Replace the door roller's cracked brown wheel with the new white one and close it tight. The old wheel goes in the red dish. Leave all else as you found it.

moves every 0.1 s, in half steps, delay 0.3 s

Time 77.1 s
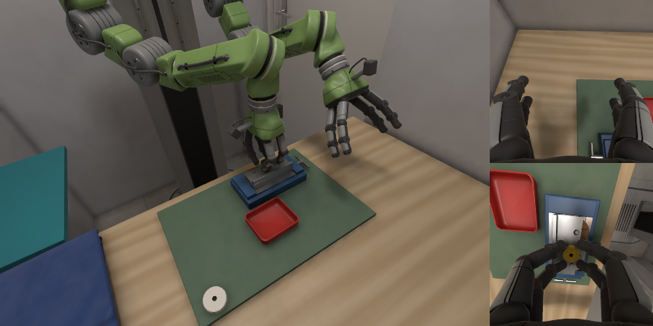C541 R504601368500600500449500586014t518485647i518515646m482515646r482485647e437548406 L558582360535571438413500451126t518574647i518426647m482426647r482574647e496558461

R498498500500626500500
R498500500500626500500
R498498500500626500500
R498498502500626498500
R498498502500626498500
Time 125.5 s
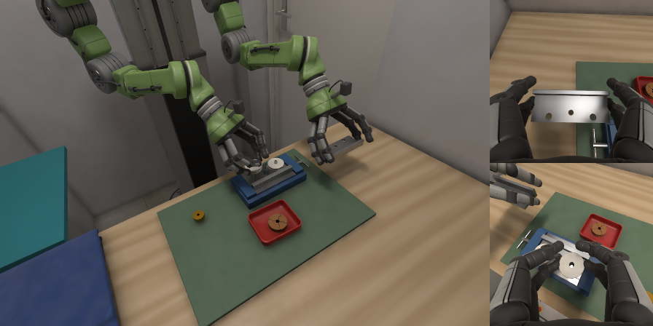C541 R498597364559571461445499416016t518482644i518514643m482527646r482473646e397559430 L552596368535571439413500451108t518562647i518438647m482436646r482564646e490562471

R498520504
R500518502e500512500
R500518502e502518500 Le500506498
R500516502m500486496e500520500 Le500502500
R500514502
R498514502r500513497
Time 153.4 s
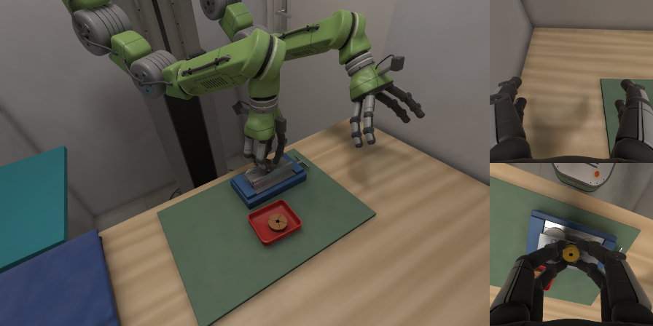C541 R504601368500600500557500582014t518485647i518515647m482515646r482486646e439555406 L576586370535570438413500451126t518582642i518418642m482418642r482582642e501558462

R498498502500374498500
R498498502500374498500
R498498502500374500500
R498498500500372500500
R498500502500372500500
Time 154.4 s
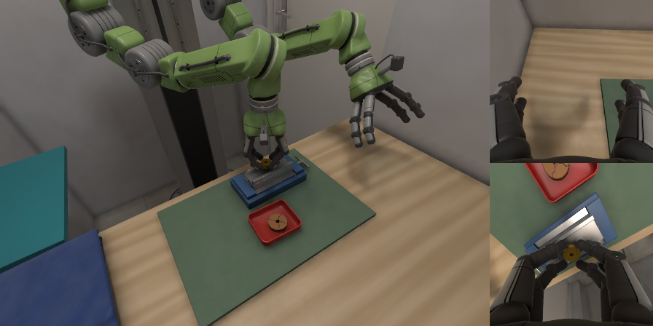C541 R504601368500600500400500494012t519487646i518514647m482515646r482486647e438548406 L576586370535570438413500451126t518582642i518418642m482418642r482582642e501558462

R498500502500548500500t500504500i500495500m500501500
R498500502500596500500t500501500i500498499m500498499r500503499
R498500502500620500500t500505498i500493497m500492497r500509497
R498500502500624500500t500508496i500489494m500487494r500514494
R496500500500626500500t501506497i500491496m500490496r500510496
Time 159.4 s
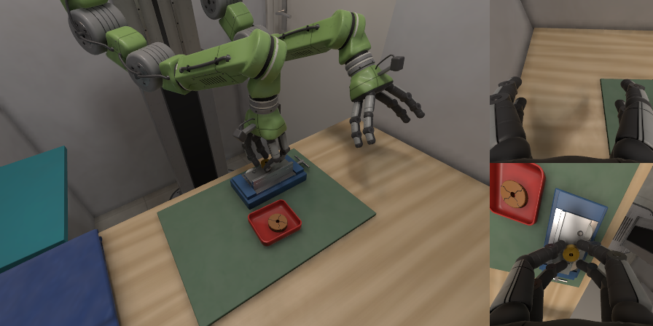C541 R504601368499600500418499557014t518485647i518515646m482515647r482485646e438550406 L576586370535570438413500451126t518582642i518418642m482418642r482582642e501559462

R498510502500382500500i500496500
R498508502500424500500t500504500i500495500m500495500r500505500
R498502502500480500500t500498500i500495500m500495500r500505500
R498498500500548500500i500495500m500495500r500505500e500498500 Le502502498
R498498500500596498500t500500501i500499499m500499499r500501499
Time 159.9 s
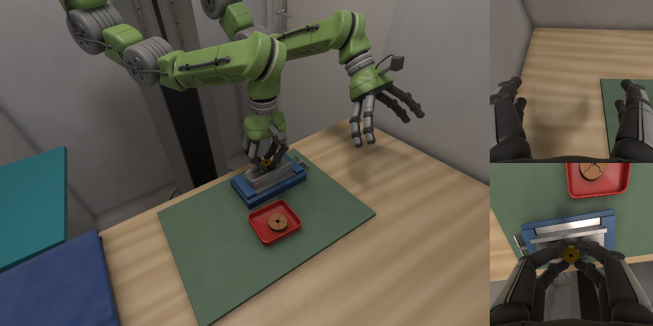C541 R504602368500600500411500454007t518489646i518513646m482511647r482489647e438547406 L576586370535570438413500451126t518582642i518418642m482418642r482582642e501559462

R498498500500620498500t500505499i500495497m500494497r500505497
R498498500500624500500t500509497i500491496m500489495r500510495
R498498500500626502500t501509496i500489495m500488495r500511495
R498498500500626500500t501506498i500493497m500492497r500508497
R498498500498626500500t500505498i500493497m500492496
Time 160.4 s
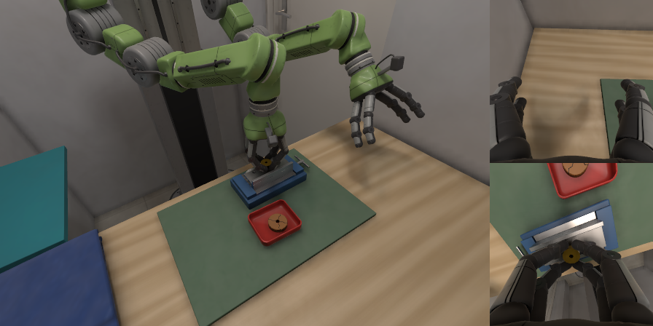C541 R504602368500600500400500494003t518490647i518509646m482508646r482493646e437548406 L576586370535570438413500451126t518582642i518418642m482418642r482582642e501559462

R496498502498626500500t500506497i500491496m500489495r500510496
R498498502500626500500t500507497i500490495m500488494r500511495
R498498500500626500500i500489495m500487494r500512494
R498498500500626500500t499507497
R498498500500626500500
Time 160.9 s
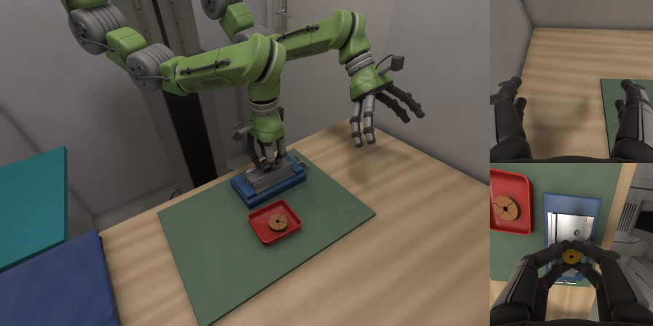C541 R504603368500600500450500586000t519492646i518506645m482507646r482494646e438551406 L576586370535570438413500451126t518582642i518418642m482418642r482582642e501559462

R496498500500626500500r500511495
R496498500500624500500
R498498502500624500500
R498496502500626500500
R496498502500626500500
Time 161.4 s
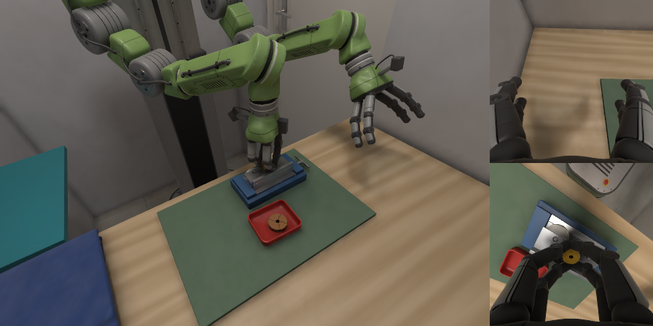C541 R504603368500600500555500584000t519493645i518506645m482507646r482495645e438554406 L576586370535570438413500451126t518582642i518418642m482418642r482582642e501559462

R496498502500626500500
R496498500500626500500t500505498i500492497m500490496r500509496
R498498500500626500500i500493497m500491496r500508496
R498498502500626498500i500492497m500489496r500509496
R498498502500618498500t499506497i500492496m500489495r500510495
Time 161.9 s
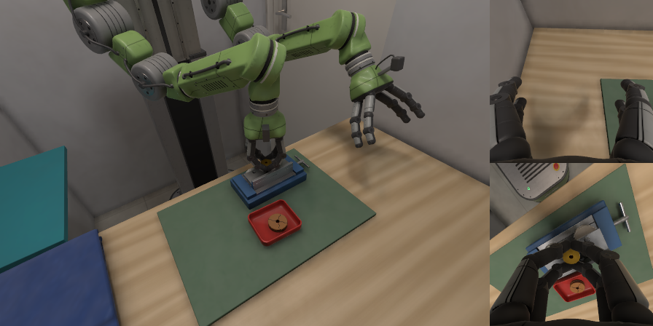C541 R504603368500600500599500489000t519493645i518506645m482507646r482495646e439556406 L576586370535570438413500451126t518582642i518418642m482418642r482582642e501559462

R498498502500578500500t499503498i500496497m500493496r500505497
R498496502500528500500t499497500i500503500m500502499r500497500
R498490502500460500500t500493501i500509501m500508500r500491501
R498486502500408500500t500492501i500509502m500508501r500490501
R498486502500380500500t500493501i500509501m500507501r500491501
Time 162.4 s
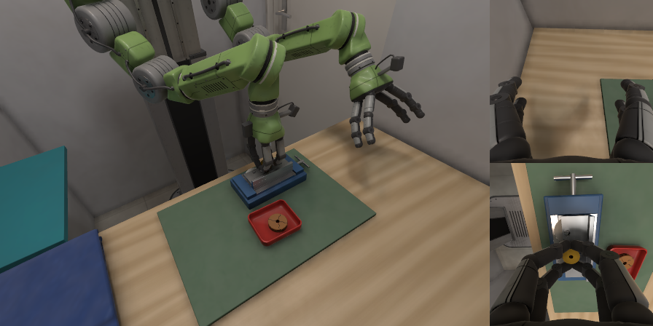C541 R504603368500600500546500411000t519493645i518506645m482507646r482495646e439558405 L576586370535570438413500451126t518582642i518418642m482418642r482582642e501559462

R496494502500372500500t500498501i500504501m500503501
R496498500500372500500i500501500r500499500
R498500500500374500500t500501500i500499500r500501500
R498500500500374500500
R498500500502372500500
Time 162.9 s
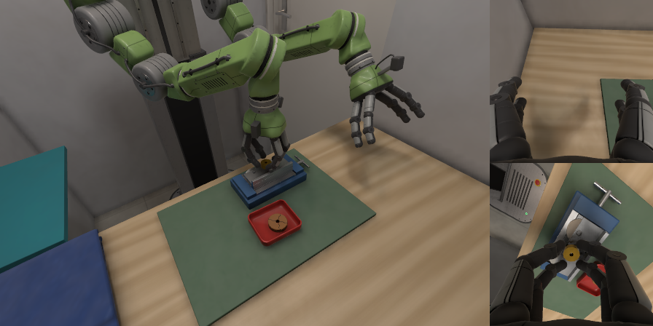C541 R504601368500600500593500464016t519484647i518516647m482515646r482484647e439556406 L576586370535570438413500451126t518582642i518418642m482418642r482582642e501559462

R498498502502374500500
R498498500500374500500
R498498502500372500500
R498500502500372500500
R498500500500374498500
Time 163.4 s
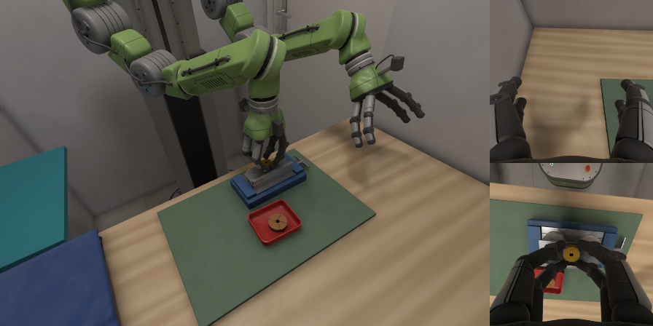C541 R504601368500600500574500568014t519485647i518515647m482515647r482485647e439554406 L576586370535570438413500451126t518582642i518418642m482418642r482582642e501559462

R496500500500374498500
R498498500500374500500
R498498502500374500500
R498498502500374500500
R496498502500372500500
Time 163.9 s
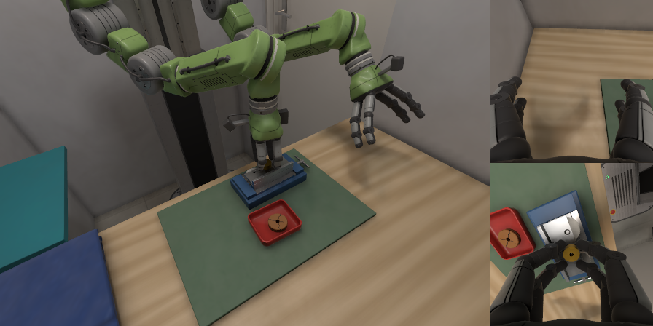C541 R504601368500600500472500596014t519485647i518515647m482515647r482485646e438552406 L576586370535570438413500451126t518582642i518418642m482418642r482582642e501559462

R496498502500372500500
R498500500500374498500t500502500i500497500m500497500r500503500
R500506500500374498500t500504501i500495500m500495500r500505500
R498512500500382500500i500495500m500494500
R496512504500426500500t500503501i500495500m500494500r500505500
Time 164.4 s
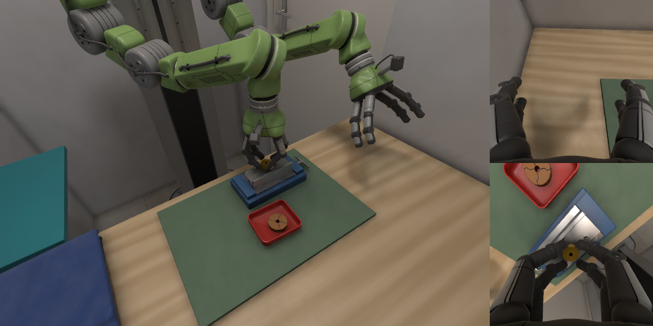C541 R504601368499600500401499516013t519487646i518515647m482515647r482485646e438548406 L576586370535570438413500451126t518582642i518418642m482418642r482582642e501559462

Ri500495500m500501500r500505500
Rt499500500i500494500r500505500
R498498500500502500500t500502499i500498499m500497499r500502499
Rt500505498i500493497m500491497r500506497
Rt500509496i500489494m500486495r500511494
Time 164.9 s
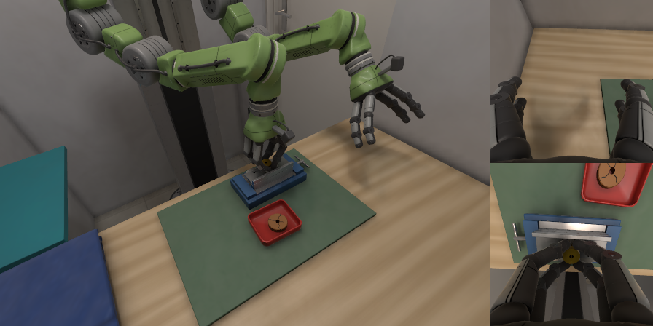C541 R504603368500600500418500443002t519492647i518510647m482510647r482491647e437547407 L576586370535570438413500451126t518582642i518418642m482418642r482582642e501559462

R498498502500508500500t500507497i500491495m500490496r500509495
R498498502500550500500m500490496r500509496e500494498 Le502502498
R498498502500594500500
R498498500500620500500
R498498500500626500500t499507497i500491496m500490495r500509496
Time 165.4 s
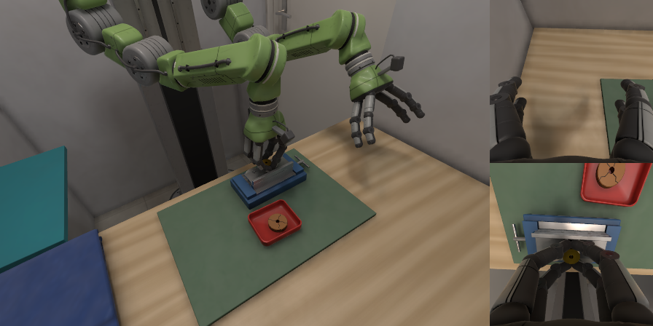C541 R504603368500600500417500445000t519493646i518507646m482507646r482493646e438547406 L576586370535570438413500451126t518582642i518418642m482418642r482582642e501559462

R498496500498626500500m500489495
R498496502498626500500t500508496i500489495m500488494r500511495
R498498502500626500500
R498498500500626500500m500488494
R498496500500624500500i500489495
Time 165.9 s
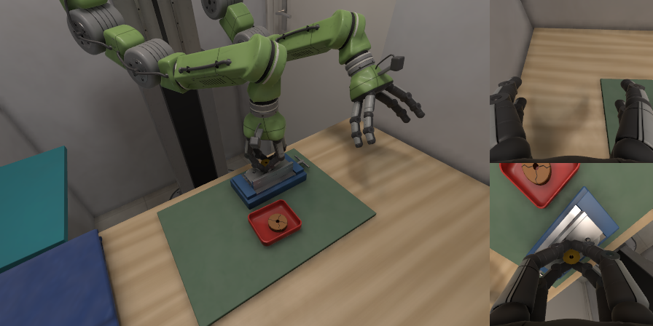C541 R504603368500600500407500538000t519494646i518506646m482507646r482494646e438548406 L576586370535570438413500451126t518582642i518418642m482418642r482582642e501559462

R498496502500624500500
R498498502500626500500
R496498502500626500500
R496498502500626500500
R496498500500626500500
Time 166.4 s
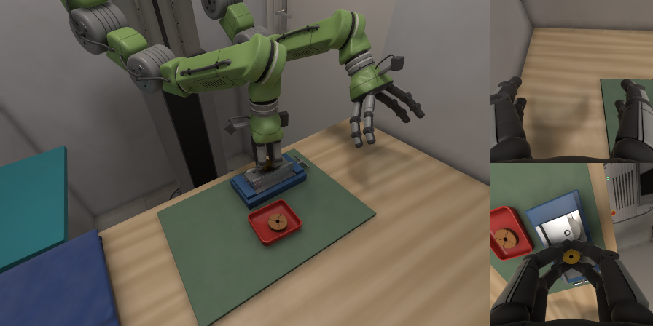C541 R504603368500600500491500600000t519494646i518506646m482506646r482494645e438552406 L576586370535570438413500451126t518582642i518418642m482418642r482582642e501559462

R498498500500626500500
R498496500500624500500t499505498
R496496502500624500500
R496496500500624500500
R498498500500626500500
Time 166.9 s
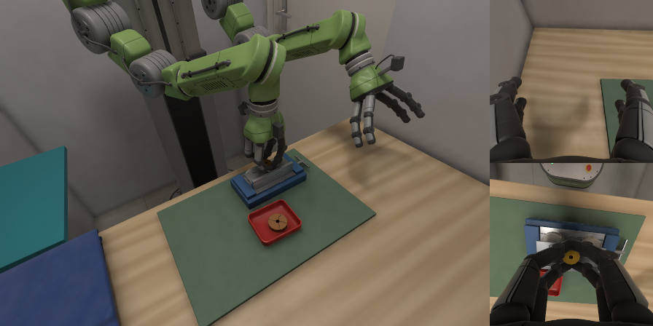C541 R504603368500600500585500552000t519497644i518504645m482506646r482494645e438555406 L576586370535570438413500451126t518582642i518418642m482418642r482582642e501559462

R498498502500626500500
R498496502500626500500
R498496502500618500500m500489496
R498496502500580500500t499501499i500496497m500494497r500505497
R496496502500528500500t499493501i500505500m500503500r500496500
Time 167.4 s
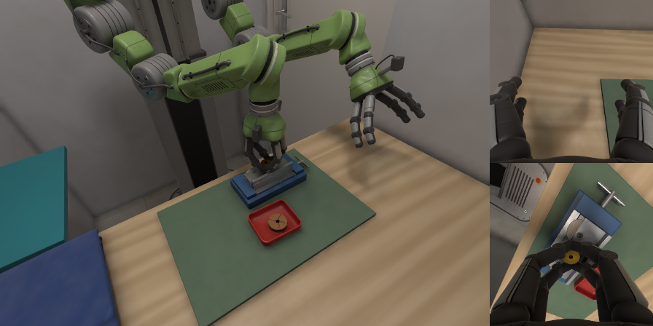C541 R504603368500600500585500448000t519497645i518503645m482505645r482495645e439557406 L576586370535570438413500451126t518582642i518418642m482418642r482582642e501559462

R498490502500460500500t499489502i500511502m500510501r500490501
R498484502500408500500t499488502i500511502m500510501r500490501
R498484502500380498500t499490502i500510502m500510502r500491502
R498492502500374498500t500497500i500507501m500507501r500496501
R496498500500372500500i500502500m500502500r500499500
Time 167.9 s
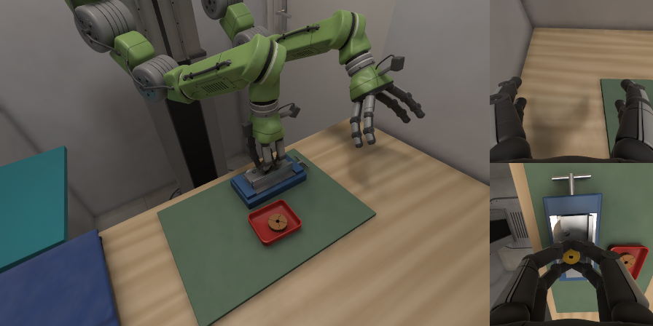C541 R504603368499600500553501415000t519492645i518507645m482507645r482492645e439557406 L576586370535570438413500451126t518582642i518418642m482418642r482582642e501559462

R496500500500372500500i500499500m500499500
R498500500500372500500t500501500r500501500
R498500502500374500500i500498500
R498498502500374500500
R498498502500374500500
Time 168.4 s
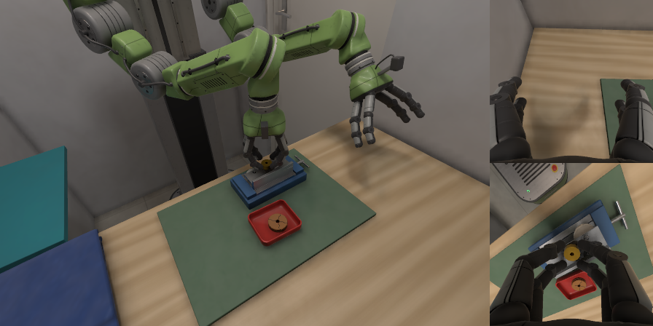C541 R504601368500600500600500508017t518484646i518517647m482516646r482485646e439555406 L576586370535570438413500451126t518582642i518418642m482418642r482582642e501559462

R496500502500374500500
R498498500500374500500
R498498500500374500500
R498498500500372500500
R496500502500372498500
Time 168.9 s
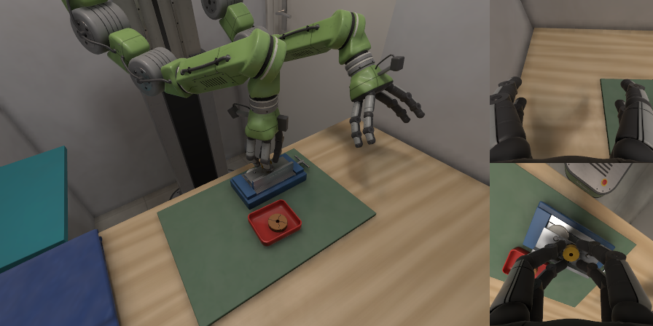C541 R504601368500600500537500593014t518485646i518515647m482515647r482485647e439553406 L576586370535570438413500451126t518582642i518418642m482418642r482582642e501559462

R496500502500374498500
R498498502500374500500
R498498500500374500500
R498498500500374500500
R498500500500374498500t500502500i500497500m500497500r500503500
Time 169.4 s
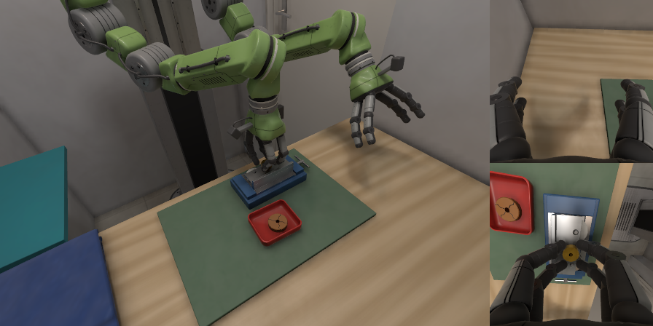C541 R504601368500600500433500574014t518485646i518515647m482515647r482485647e438550406 L576586370535570438413500451126t518582642i518418642m482418642r482582642e501559462

R498506500500372498500t500504501i500495500m500495500r500505500
R496512502500382500500i500495500m500495500r500505500
R498508502500426500500t500505500i500495500m500495500r500505500
R498504502500482500500t500499500i500494500m500495500r500503500
R498500502500544498500i500499500m500495500r500500499
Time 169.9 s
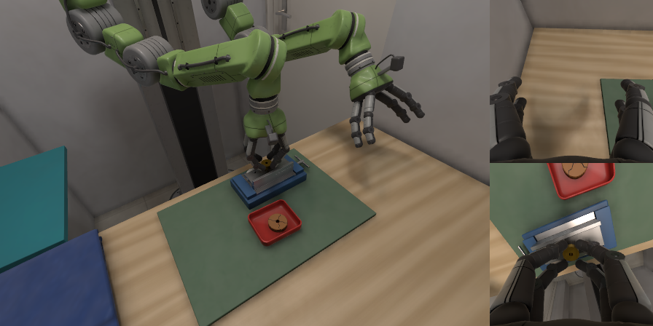C541 R504601368500600500404500472009t518488646i518513647m482513647r482487647e438546406 L576586370535570438413500451126t518582642i518418642m482418642r482582642e501559462

R496500502500588500500t500502500i500497499m500497499r500503499
R496500502500612500500t500507498i500493496m500493496r500508497
R498498500500616500500t500511496i500488494m500489494r500512495
R498498500500616500500t500511495i500487493m500488494r500513494
R498498500500616500500i500488494
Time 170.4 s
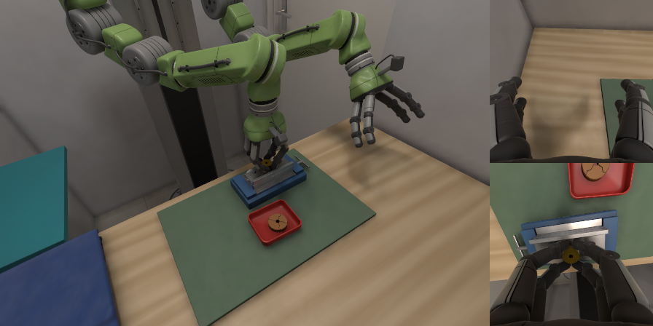C541 R504603368500600500405500470003t518489647i518508647m482508647r482491646e437547406 L576586370535570438413500451126t518582642i518418642m482418642r482582642e501559462

R498498500500618500500i500488495
R496496500498618500500
R496496500498616500500
R498498500500616500500
R498498500500616500500
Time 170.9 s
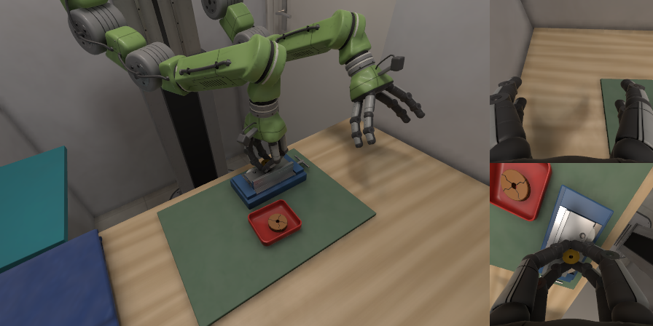C541 R504603368500600501425500566000t519493646i518506645m482506646r482494645e438550406 L576586370535570438413500451126t518582642i518418642m482418642r482582642e501559462

R498496500500616500500
R498498502500616500500r500511495
R496498500500616500500
R496498502500616500500
R496498500500610500500t500506498i500493497m500492497r500507497
